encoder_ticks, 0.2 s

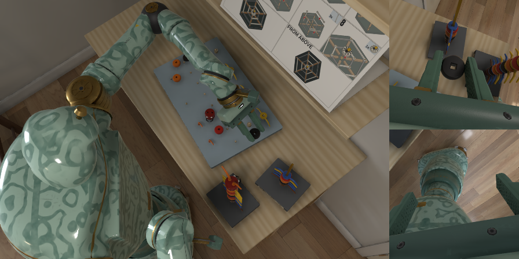R joints 116 46 -81 140 -102 116 -123, 282 -159 293, 0 0 -100, 0 -100 0, 110. L joints 96 55 -85 119 -115 60 0, 507 122 257, 43 -55 -72, -78 -63 1, 31. Torso joints 342. Base. Camera 399 -243 1187, -6 40 -92, 99 -10 -11
3371,2571,1131,3635,889,3369,648,110,3145,2675,1084,3401,742,2734,2050,31,342,0,0,2048

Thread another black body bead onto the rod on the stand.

3371,2572,1131,3635,889,3369,647,110,3171,2545,1094,3288,729,2763,2072,21,342,0,0,2048
